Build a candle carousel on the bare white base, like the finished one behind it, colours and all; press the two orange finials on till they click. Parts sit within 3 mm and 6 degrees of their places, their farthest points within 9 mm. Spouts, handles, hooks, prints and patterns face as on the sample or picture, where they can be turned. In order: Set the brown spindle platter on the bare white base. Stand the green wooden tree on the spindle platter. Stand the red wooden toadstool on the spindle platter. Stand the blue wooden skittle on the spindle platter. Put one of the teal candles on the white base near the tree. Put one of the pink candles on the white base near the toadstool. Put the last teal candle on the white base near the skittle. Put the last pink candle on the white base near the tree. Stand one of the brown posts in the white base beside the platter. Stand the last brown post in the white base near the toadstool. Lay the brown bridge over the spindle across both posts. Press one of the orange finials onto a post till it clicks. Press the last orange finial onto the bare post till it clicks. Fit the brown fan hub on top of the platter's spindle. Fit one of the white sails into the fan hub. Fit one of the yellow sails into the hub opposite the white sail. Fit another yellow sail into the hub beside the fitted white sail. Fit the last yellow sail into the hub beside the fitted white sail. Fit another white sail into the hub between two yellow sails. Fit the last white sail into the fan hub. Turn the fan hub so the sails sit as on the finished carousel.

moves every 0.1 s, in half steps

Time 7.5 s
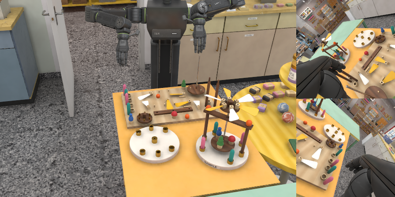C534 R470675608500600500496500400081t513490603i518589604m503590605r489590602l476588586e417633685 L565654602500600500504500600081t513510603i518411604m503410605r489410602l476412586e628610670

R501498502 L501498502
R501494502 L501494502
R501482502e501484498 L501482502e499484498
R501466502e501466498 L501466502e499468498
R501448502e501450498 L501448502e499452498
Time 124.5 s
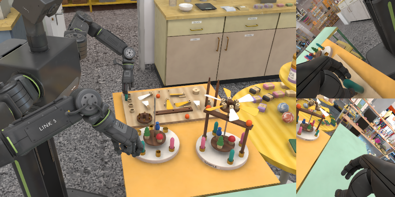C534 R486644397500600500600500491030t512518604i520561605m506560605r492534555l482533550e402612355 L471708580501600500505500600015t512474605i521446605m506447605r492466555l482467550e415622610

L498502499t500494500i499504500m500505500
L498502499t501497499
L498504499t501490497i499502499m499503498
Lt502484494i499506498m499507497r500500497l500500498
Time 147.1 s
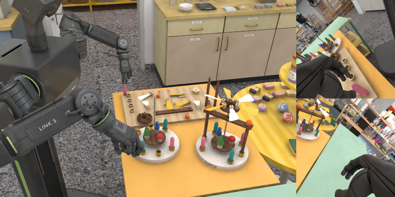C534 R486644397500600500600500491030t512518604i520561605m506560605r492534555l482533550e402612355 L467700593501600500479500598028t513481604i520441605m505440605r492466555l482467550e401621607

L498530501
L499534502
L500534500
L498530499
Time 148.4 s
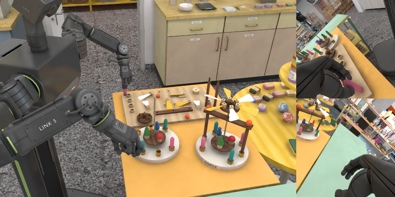C534 R486644397500600500600500491030t512518604i520561605m506560605r492534555l482533550e402612355 L467708593500600500478500598013t513474605i520448606m505448605r492466555l482467550e404624608

L498502499t501488496i499505498m499504498r500500498l501500498
L498504499t502482494i499508497m500507497
Lt501487496i499507498r500500497
Lt501491497m500505498l500500498
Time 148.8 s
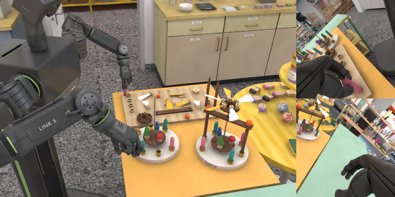C534 R486644397500600500600500491030t512518604i520561605m506560605r492534555l482533550e402612355 L467708593500600500478500598010t513471604i520449605m506448605r492466553l482467548e404624608

Lt501489496m499506498r500500498
Lt501487495i499507497m499507497r500500498l500500498
Lt502485494i499508497r500500498l500500498
L500500500m500507497r500500498
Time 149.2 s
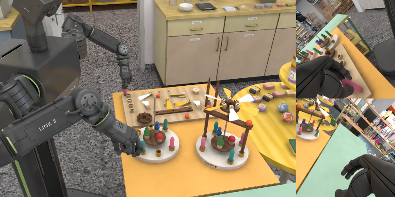C534 R486644397500600500600500491030t512518604i520561605m506560605r492534555l482533550e402612355 L467708593500600500478500598010t513471604i520449605m505448604r492466550l482467545e404624608

L500490500t501485495r500500498l500499498
L500474500r500499498
L501460490500504500500t500491498i499505499m500505499
L504454470500508500500t501491497l500499499
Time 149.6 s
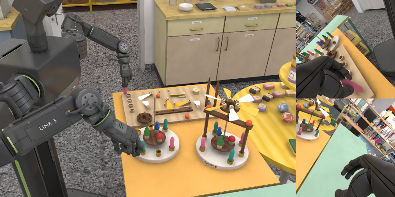C534 R486644397500600500600500491030t512518604i520561605m506560605r492534555l482533550e402612355 L468704592500600500479500598011t512472604i520449605m505448605r492466548l482466544e403623607

L512460441500516500500m500505498r499499499
L520472412499526502500t501490497l500499499
L527482387498534501500
L530486374498538499500
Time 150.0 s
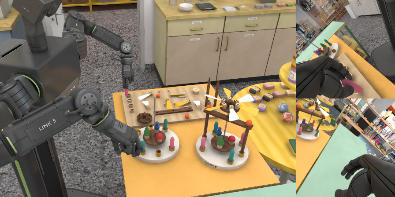C534 R486644397500600500600500491030t512518604i520561605m506560605r492534555l482533550e402612355 L471700578500600500493500600011t512472604i520449605m505448605r491465548l482465543e407621608

L532488368498536499500t501489496r500499499
L531488365498534499500t501487496i498506498m500506498e595512509
L531488365498534499500t501485495i498507497m500507497e605518502
L531488365498534499500i498508497
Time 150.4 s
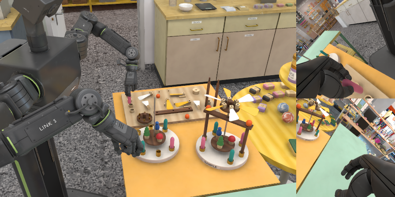C534 R486644397500600500600500491030t512518604i520561605m506560605r492534555l482533550e402612355 L477698557499600500513500599010t512471604i519449605m505448605r491464547l482465543e422622610

L531488365498534499500i499508497
L531488365498534499500
L531488365498534499500
L531488365496534499500
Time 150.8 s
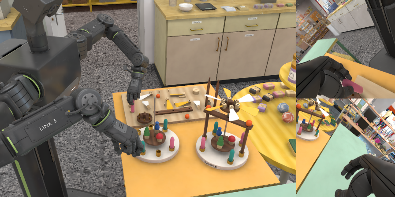C534 R486644397500600500600500491030t512518604i520561605m506560605r492534555l482533550e402612355 L482697535499600500531500595010t512471604i520450605m505448605r491464547l482465543e443624607

L531490365496536499500
L531490365498538501500
L528494375498536501500e637508415
L525504395498532499500
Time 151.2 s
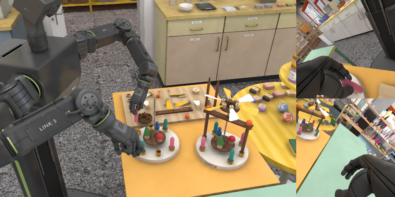C534 R486644397500600500600500491030t512518604i520561605m506560605r492534555l482533550e401612355 L487696514498600499550502587010t512471604i520450605m505448605r491464547l482465543e467627596

L517518424498522499500
L509530453
L504530476498506499500
L500522492t501488496i499506498m500506497
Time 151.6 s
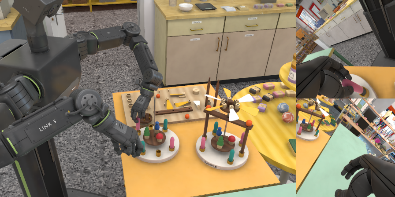C534 R486644397500600500600500491030t512518604i520561605m506560605r492534555l482533550e401612355 L489700506498600499557502582010t512471604i520450605m505448605r491464547l482465543e477629587

L501510498t501491497i499505499m500505498
hold
L498500499501500498500
Lt501490497
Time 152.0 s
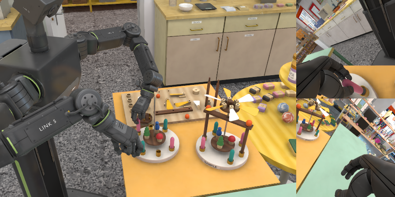C534 R486644397500600500600500491030t512518604i520561605m506560605r492534555l482533550e401612355 L489701506499600499557502582011t512472604i520449605m505448605r491464547l482465543e478629587

hold
hold
Lt501488496i499506498m500506498
L498504501502500501500t502485495i498507497m500507497
L498508501504500501500m499508497
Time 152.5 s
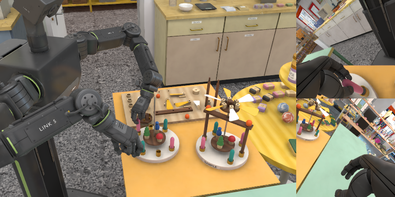C534 R486644397500600500600500491030t512518604i520561605m506560605r492534555l482533550e401612355 L489701506499600499557502582010t512472604i520450605m506448605r491464547l482465543e478629587

L496510501t502484494i498508497m499509496
L496508501504500501500
L498508501
L498506501
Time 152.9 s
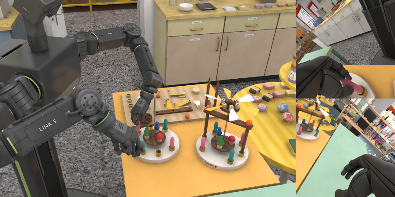C534 R486644397500600500600500491030t512518604i520561605m506560605r492534555l482533550e401612355 L489703506498600501557500582010t512471604i519449605m505448605r491464547l482465543e479630586

L498508501
L498510499
L498512499
L498514499t502483494i499509497
